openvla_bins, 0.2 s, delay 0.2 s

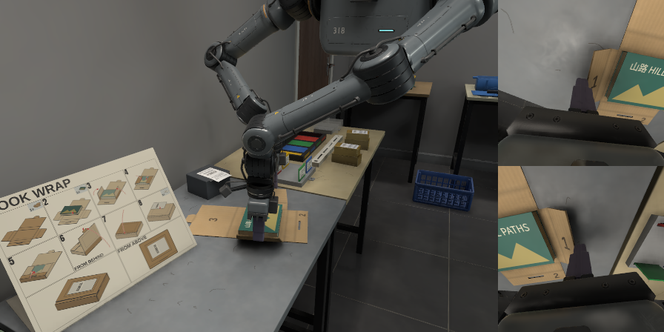R 84 64 1221, 7 92 39, 16 -39 91, 0. L 25 184 937, -2 92 38, 16 -38 91, 0. Base. Camera 1392, -2 -92 -38

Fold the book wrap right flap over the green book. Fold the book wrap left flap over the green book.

130 135 143 128 128 128 0 127 144 122 128 128 128 1 128 128 128
